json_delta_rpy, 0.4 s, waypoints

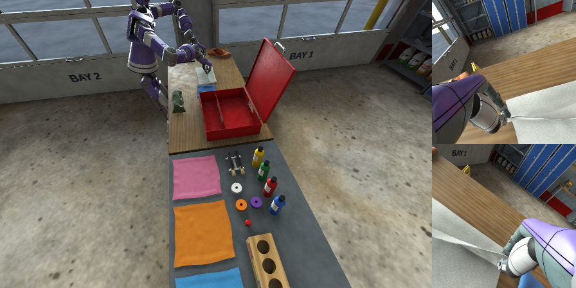R 454 -203 944, -5 0 -100, 100 -1 -5, 0, tips 16 42 123, 17 54 124, 7 45 63, -10 44 55. L 454 76 945, -2 -25 -97, -99 -15 6, 0, tips 10 -46 121, 20 -50 123, 6 -45 63, -10 -43 56. Base. Camera 277 -1669 1734, 10 64 -76, 98 -18 -2

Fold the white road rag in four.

{"right": {"position": {"x": -12.1, "y": -3.2, "z": -7.8}, "rotation": {"roll": -0.1, "pitch": -4.1, "yaw": 0.0}, "thumb": {"thumb_x": 1.3, "thumb_y": 15.0, "thumb_z": -6.3}, "index": {"index_x": 2.7, "index_y": -15.0, "index_z": -6.8}, "middle": {"middle_x": 0.0, "middle_y": 0.0, "middle_z": -0.1}, "ring": {"ring_x": 0.0, "ring_y": -0.6, "ring_z": 0.3}}, "left": {"position": {"x": -15.4, "y": -2.3, "z": -8.8}, "rotation": {"roll": 1.1, "pitch": -4.1, "yaw": 0.0}, "thumb": {"thumb_x": 7.6, "thumb_y": -11.1, "thumb_z": -4.5}, "index": {"index_x": -0.1, "index_y": 12.0, "index_z": -6.0}, "middle": {"middle_x": 0.0, "middle_y": 0.5, "middle_z": 0.4}, "ring": {"ring_x": 0.0, "ring_y": 0.8, "ring_z": 0.6}}, "base": {"forward": 0.0, "left": -0.1, "turn_left": 0.0}}
